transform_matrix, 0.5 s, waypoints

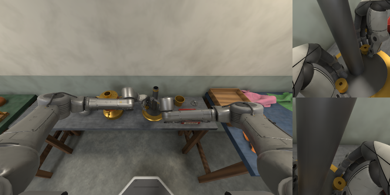R 638 -116 55, 15 22 -96, 82 -57 -1, 26, tips 15 30 134, 25 72 135, 6 72 135, -11 71 131. L 635 -6 53, -16 -21 -97, -82 58 1, 30, tips 15 -28 134, 25 -74 135, 6 -74 135, -12 -74 131. Base. Head 0 46. Camera 137 1 685, 69 0 -72, 0 -100 0
right matrix: 0.552 0.820 0.150 0.638 0.789 -0.572 0.224 -0.116 0.270 -0.005 -0.963 0.055; gripper: 0.026; thumb: 0.015 0.030 0.134; index: 0.025 0.072 0.135; middle: 0.006 0.072 0.135; ring: -0.011 0.071 0.131
left matrix: -0.554 -0.818 -0.158 0.635 -0.791 0.576 -0.207 -0.006 0.260 0.011 -0.965 0.053; gripper: 0.030; thumb: 0.015 -0.028 0.134; index: 0.025 -0.074 0.135; middle: 0.006 -0.074 0.135; ring: -0.012 -0.074 0.131
base: 0.000 0.000 0.000
head: 0.000 0.800

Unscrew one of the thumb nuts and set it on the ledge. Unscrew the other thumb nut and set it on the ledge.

right matrix: 0.737 0.646 0.200 0.637 0.624 -0.763 0.168 -0.115 0.261 0.001 -0.965 0.054; gripper: 0.029; thumb: 0.015 0.028 0.134; index: 0.025 0.073 0.135; middle: 0.006 0.073 0.135; ring: -0.011 0.074 0.131
left matrix: -0.733 -0.648 -0.207 0.638 -0.625 0.762 -0.172 -0.006 0.269 0.003 -0.963 0.055; index: 0.025 -0.075 0.135; middle: 0.006 -0.073 0.136
base: 0.000 0.000 0.001
